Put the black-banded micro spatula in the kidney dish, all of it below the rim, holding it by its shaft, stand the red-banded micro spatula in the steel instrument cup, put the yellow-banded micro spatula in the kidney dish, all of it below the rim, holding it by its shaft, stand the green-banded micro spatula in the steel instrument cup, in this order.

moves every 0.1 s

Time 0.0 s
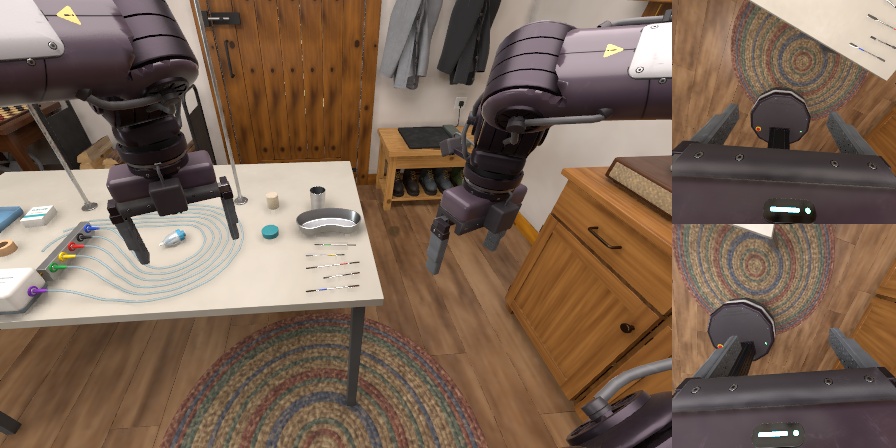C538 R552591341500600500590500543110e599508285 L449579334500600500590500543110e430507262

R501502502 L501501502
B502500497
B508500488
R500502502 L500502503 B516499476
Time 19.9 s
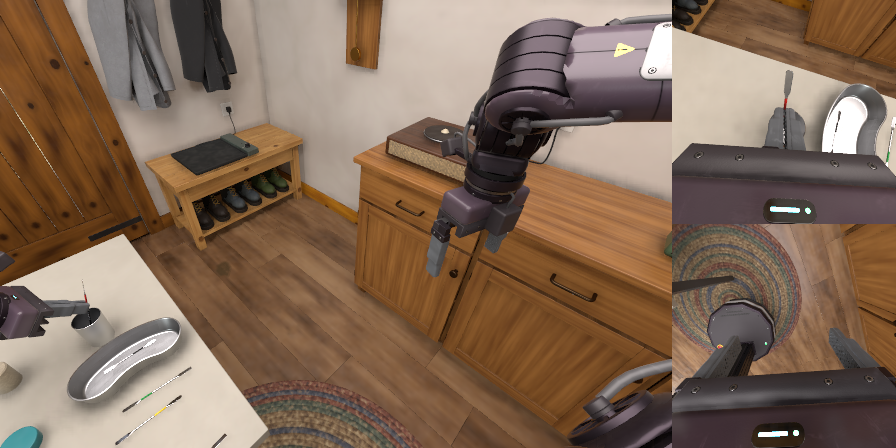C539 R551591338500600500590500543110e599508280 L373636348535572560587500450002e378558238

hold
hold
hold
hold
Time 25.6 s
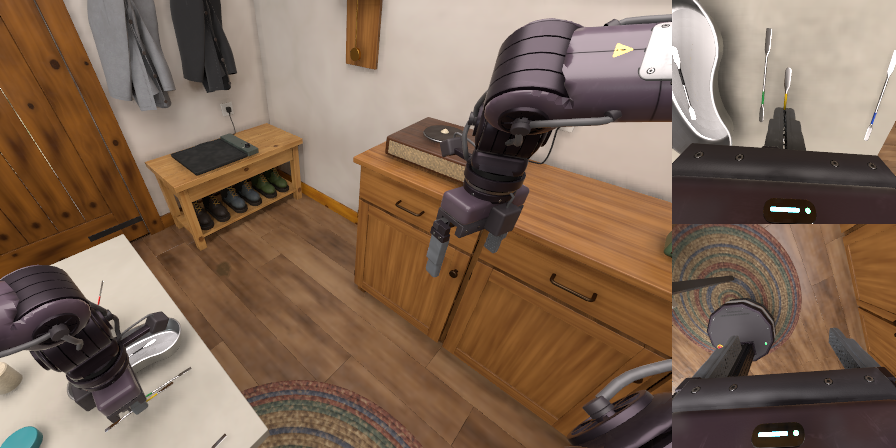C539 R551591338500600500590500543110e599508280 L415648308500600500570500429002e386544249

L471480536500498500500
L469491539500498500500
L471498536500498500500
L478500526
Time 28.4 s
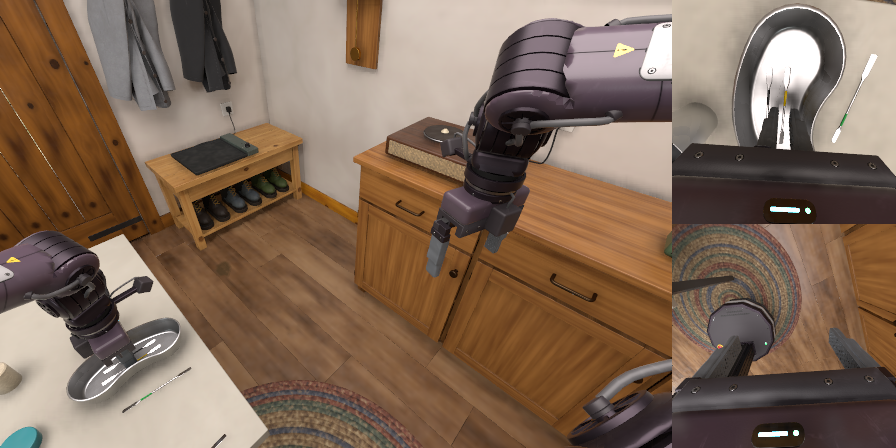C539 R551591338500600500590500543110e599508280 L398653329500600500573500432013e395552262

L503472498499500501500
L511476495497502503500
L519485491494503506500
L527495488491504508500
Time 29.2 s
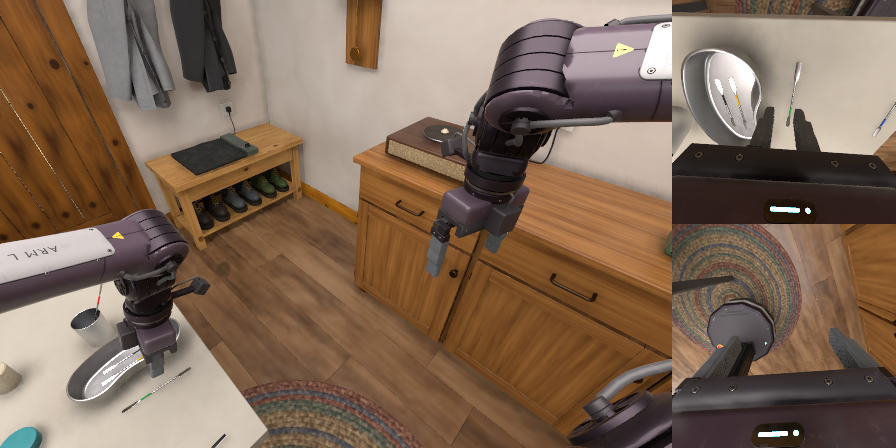C539 R551591338500600500590500543110e599508280 L417646322477595480566500425024e410545273

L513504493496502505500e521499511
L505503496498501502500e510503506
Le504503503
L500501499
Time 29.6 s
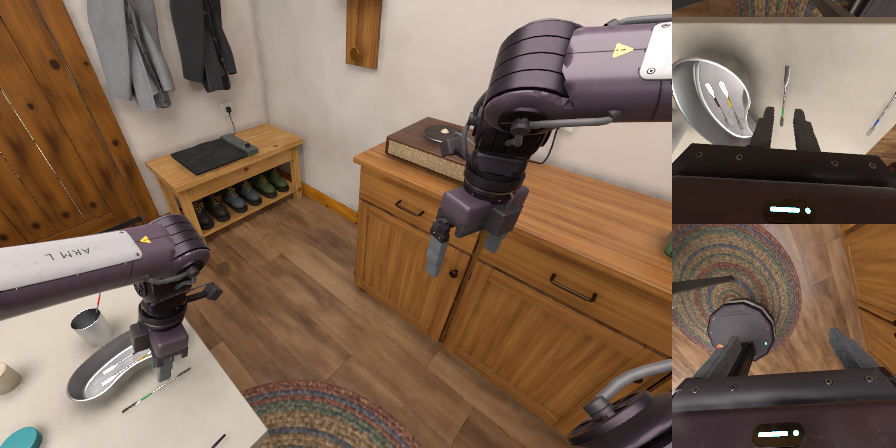C539 R551591338500600500590500543110e599508280 L419647321474594478565500424024e415545275

hold
hold
hold
L499511498
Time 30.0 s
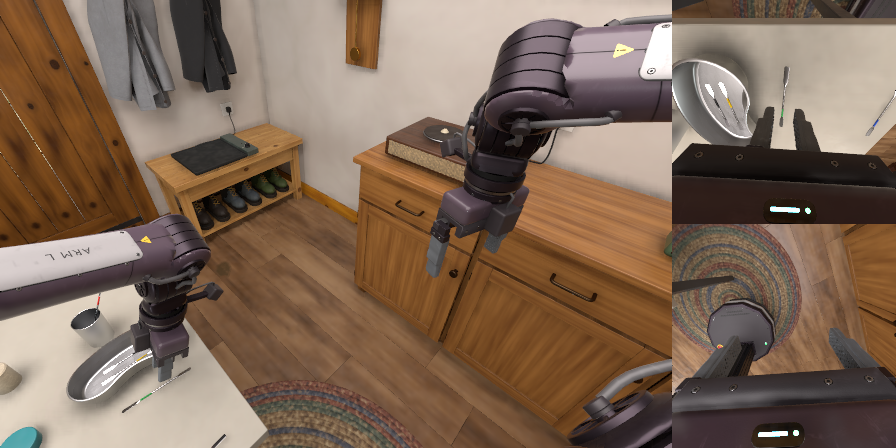C539 R551591338500600500590500543110e599508280 L420647321474594478565500424024e415545276

L499521498
L499523499
L499519500500499500500
L500513499
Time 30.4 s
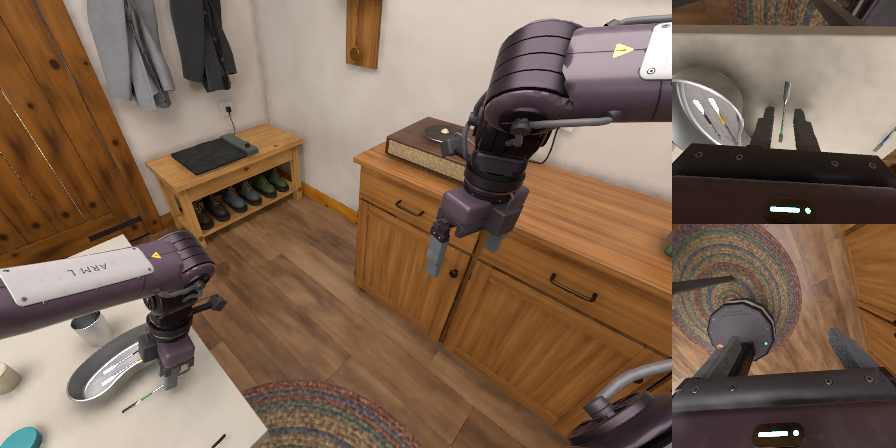C539 R551591338500600500590500543110e599508280 L419656321474594477566500425024e416551277

L500508498
hold
hold
L500502499500500500476
hold
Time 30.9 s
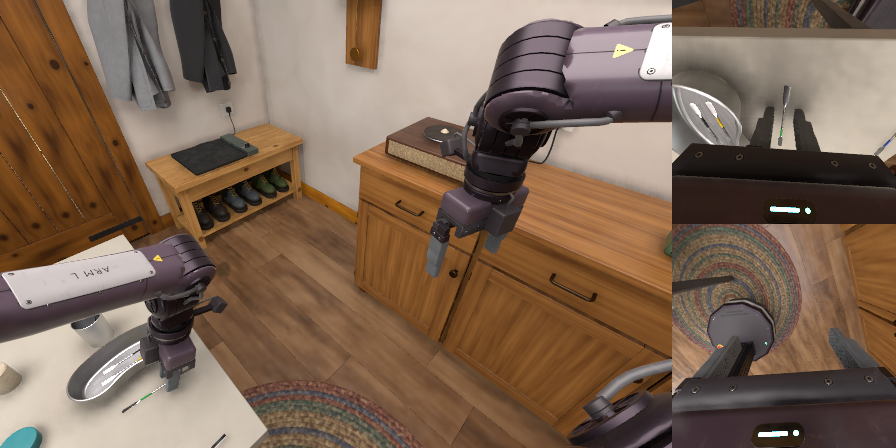C539 R551591338500600500590500543110e599508280 L419657321474594477566500425024e416552277

hold
hold
hold
hold
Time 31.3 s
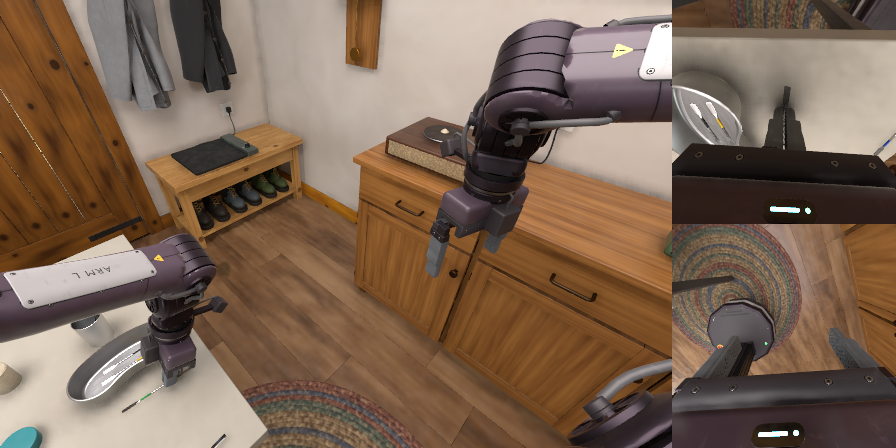C539 R551591338500600500590500543110e598508280 L419657321474594477566500425002e417553277

hold
hold
L499496498
L499489498501500499500
L498478500504499496500
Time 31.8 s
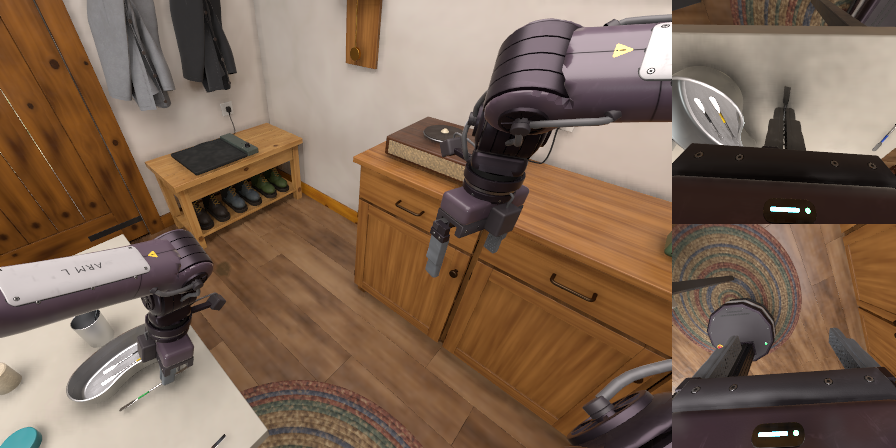C539 R551591338500600500590500543110e599508280 L419653320475595479566500425002e415551276

L496469501507497492500e475474481
L489464504510496489500e468472473
L483463508511495487500
L479463511512495486500
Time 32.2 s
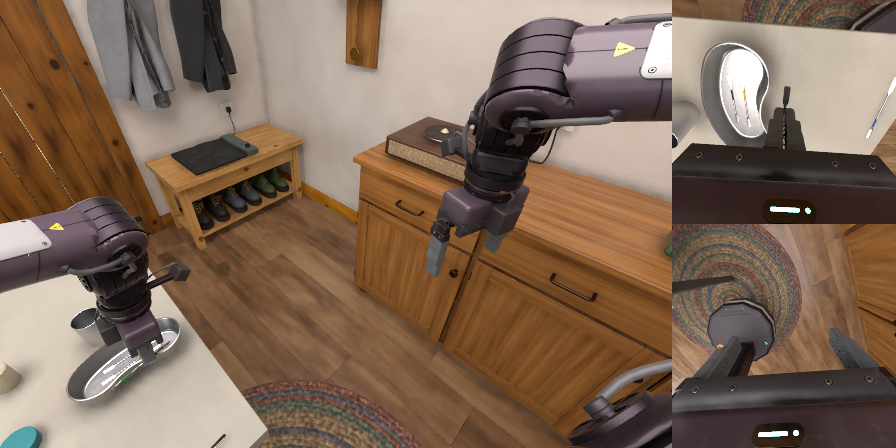C539 R551591338500600500590500543110e599508280 L414637324493599493571500429002e401540265

L476463513513495487500
L476463513513495488500
L476464513514495488500
L476470513514495488500
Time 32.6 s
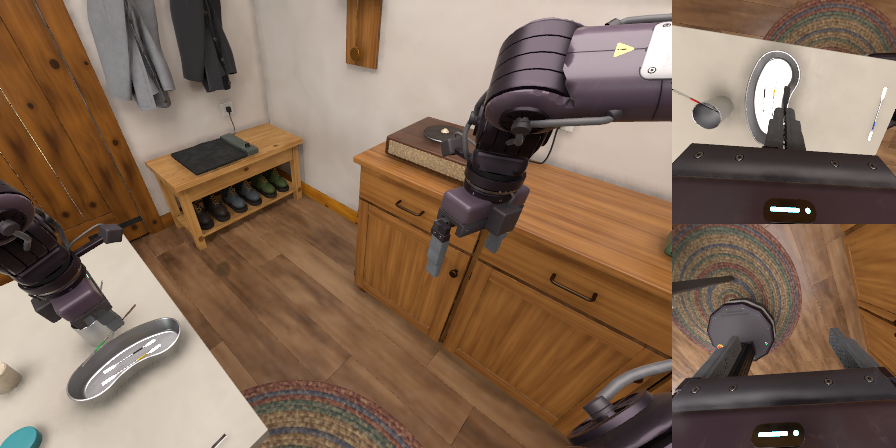C539 R551591338500600500590500543110e599508280 L403621330512598514576500435002e389536249

L475477512514495488500
L475487513514495488500e484508475
L476496513515495489500
L477500513515495489500
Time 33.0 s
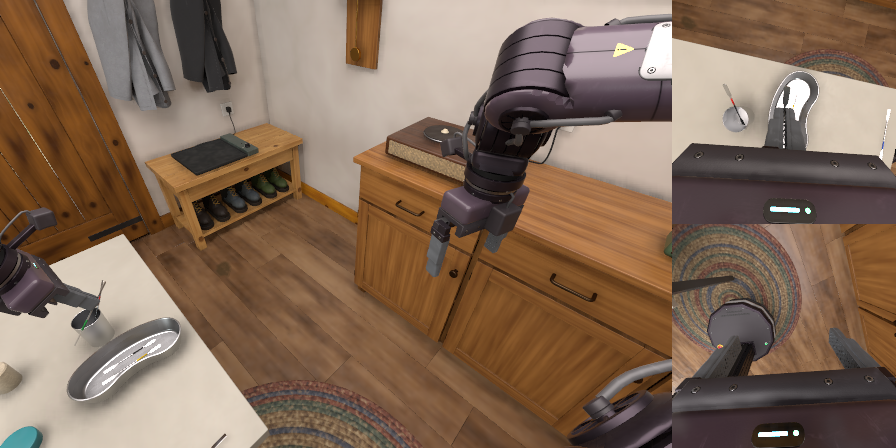C539 R551591338500600500590500543110e599508280 L393616337526590536580500441002e381540238

L476501513515495489500
L476501513515495490500
L477500513516495490500
L477500513516495491500
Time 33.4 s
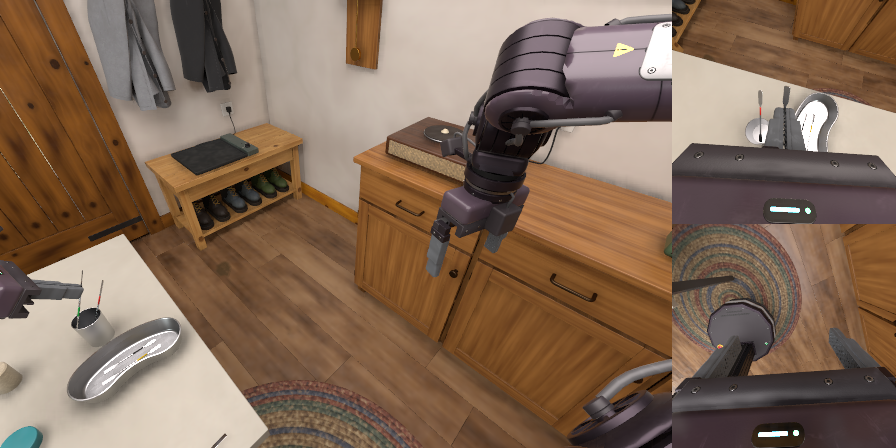C539 R551591338500600500590500543110e599508280 L382616343536574557585500447002e377550230

L478501512514495492500
L485501508511497493500
L491500505507498496500
L496500502
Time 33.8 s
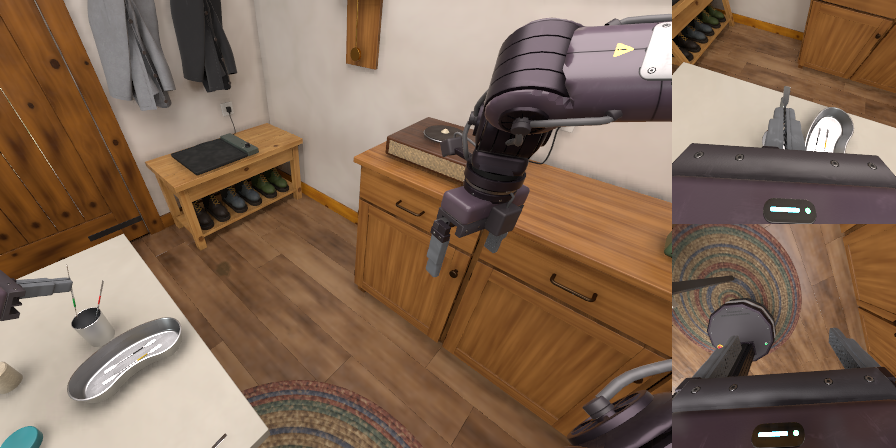C539 R551591338500600500590500543110e599508280 L376616347539562568587500450002e375557226

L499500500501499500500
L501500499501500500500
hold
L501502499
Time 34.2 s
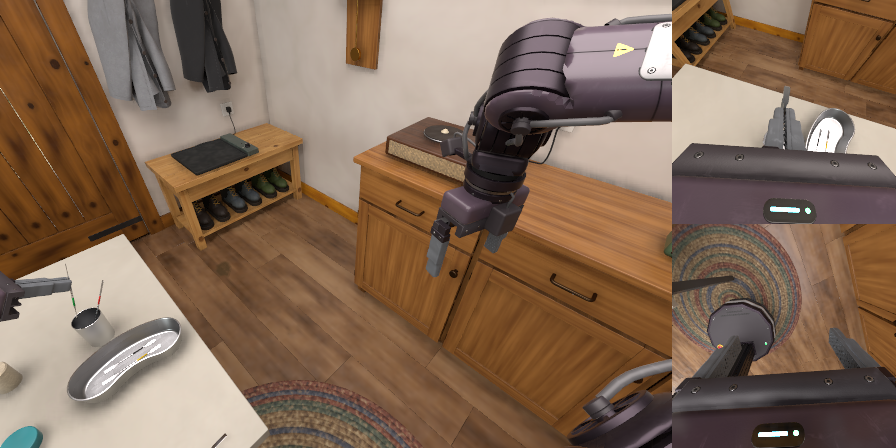C539 R551591338500600500590500543110e599508280 L376616347539561569587500450002e375557226

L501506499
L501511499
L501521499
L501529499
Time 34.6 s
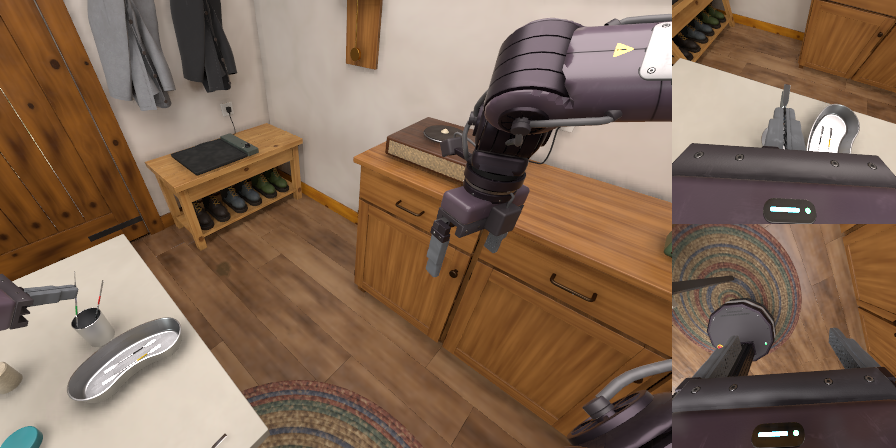C539 R551591338500600500590500543110e599508280 L376623347539562568587500450002e375559227

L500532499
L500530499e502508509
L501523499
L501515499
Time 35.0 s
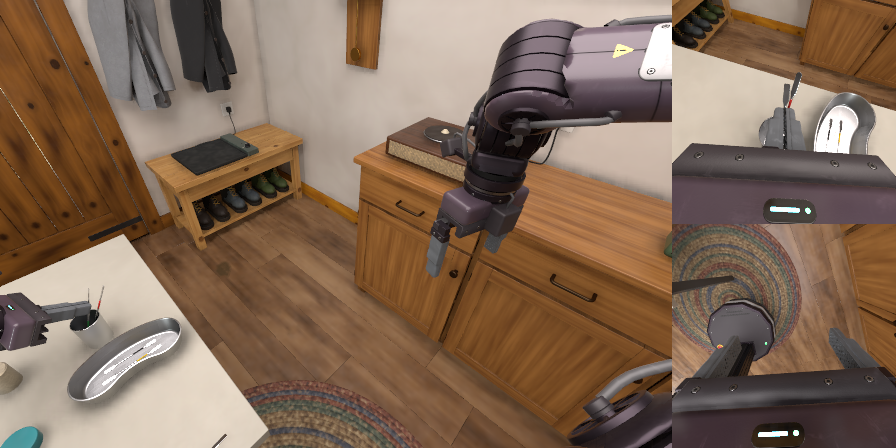C539 R551591338500600500590500543110e599508280 L376634346539562568587500450002e376564229

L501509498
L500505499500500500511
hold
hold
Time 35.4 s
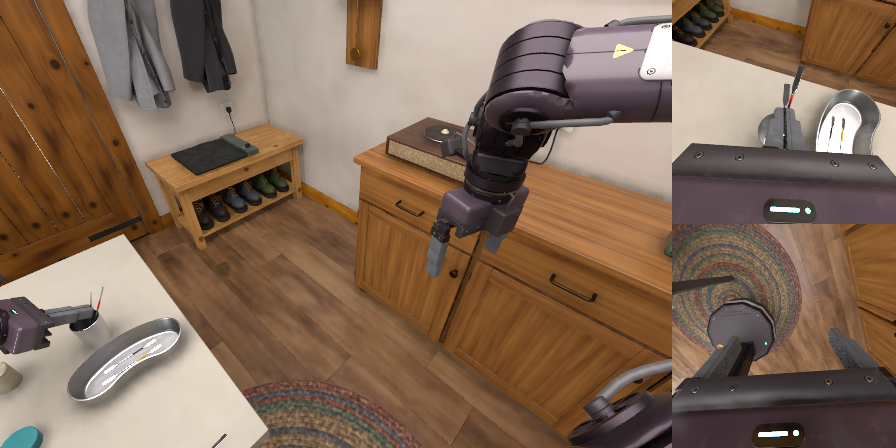C539 R551591338500600500590500543110e599508280 L376636347539562568587500450006e376565230

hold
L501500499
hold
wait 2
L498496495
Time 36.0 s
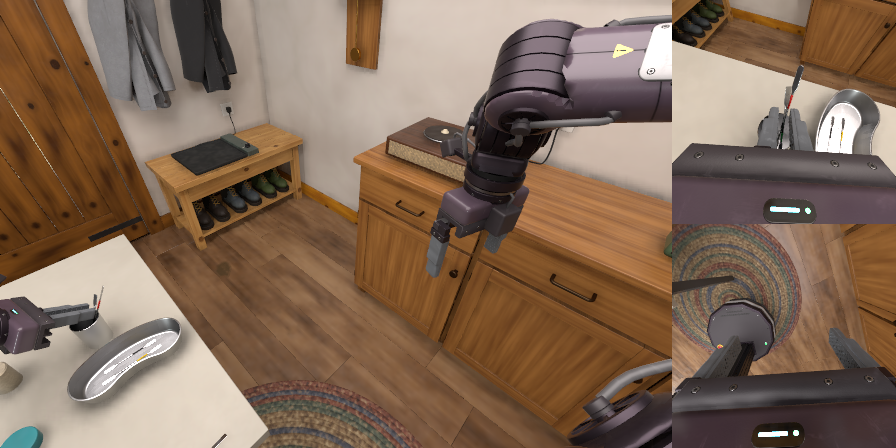C539 R551591338500600500590500543110e599508280 L376636346539562568587500450013e376565230

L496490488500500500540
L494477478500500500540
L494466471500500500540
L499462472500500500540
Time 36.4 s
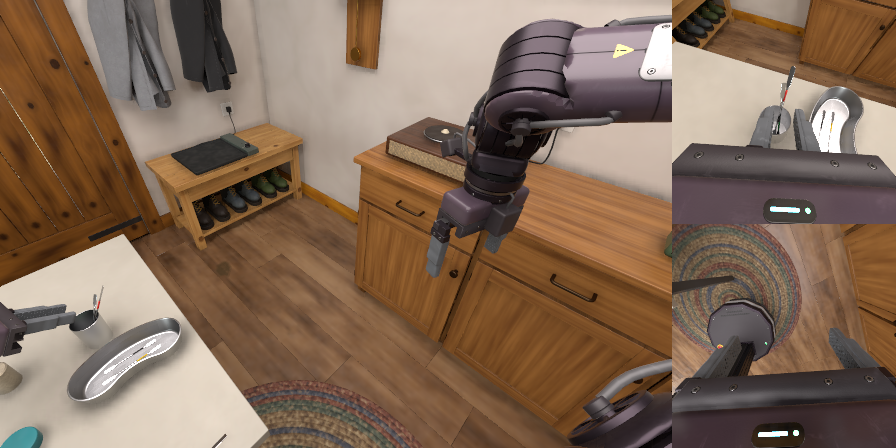C539 R551591338500600500590500543110e599508280 L374627338539562568587500451031e374560220

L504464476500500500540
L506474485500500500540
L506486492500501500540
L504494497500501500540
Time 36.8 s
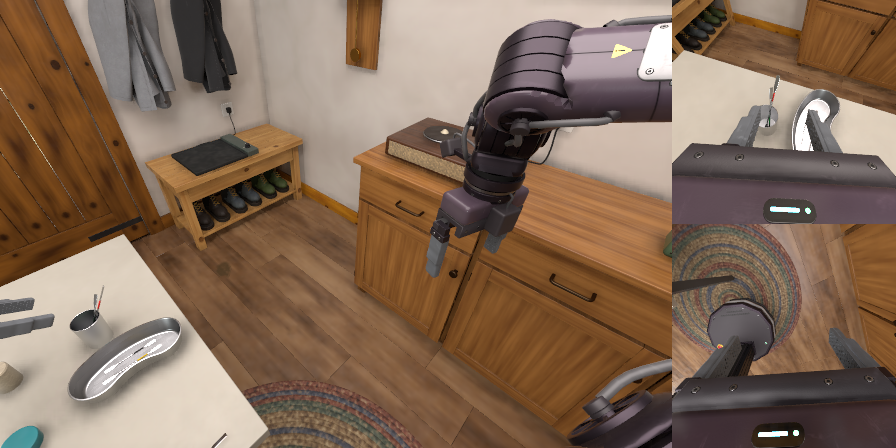C539 R551591338500600500590500543110e599508281 L375615331539562569587500451064e373557211

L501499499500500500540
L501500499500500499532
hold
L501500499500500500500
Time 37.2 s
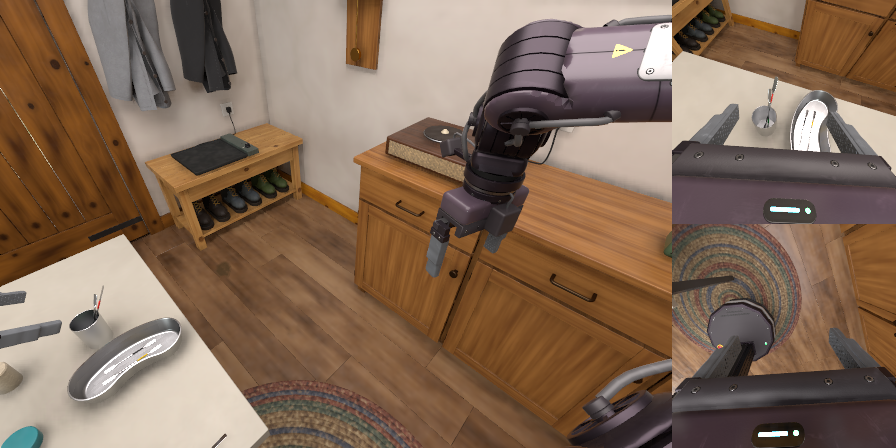C539 R551591338500600500590500543110e599508281 L376615331539561568587500450110e373557210

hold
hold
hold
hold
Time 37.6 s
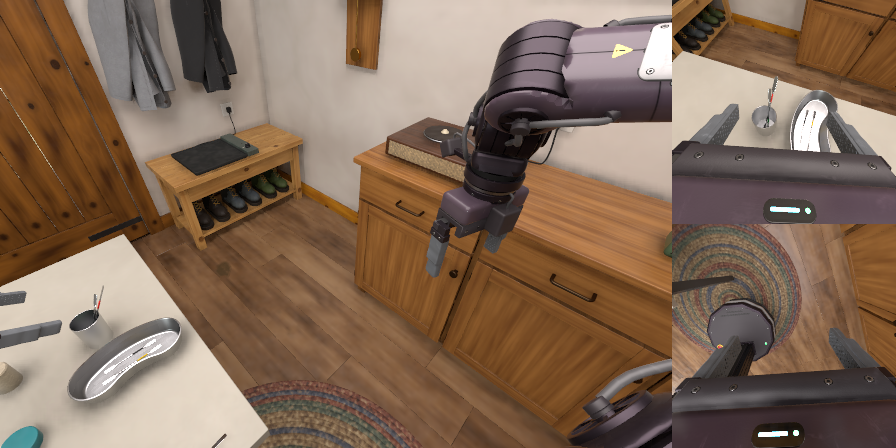C539 R551591338500600500590500543110e599508281 L376615331539562568587500451110e373557210

hold
hold
hold
hold
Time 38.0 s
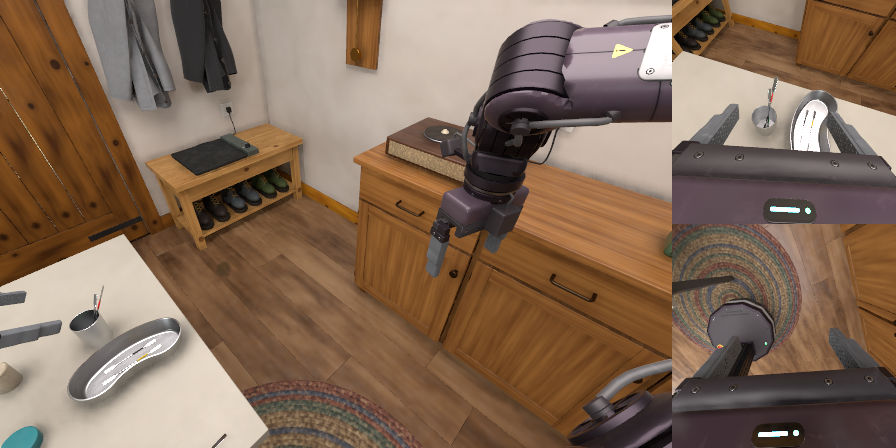C539 R551591338500600500590500543110e599508281 L376615331539562568587500450110e373557210

done
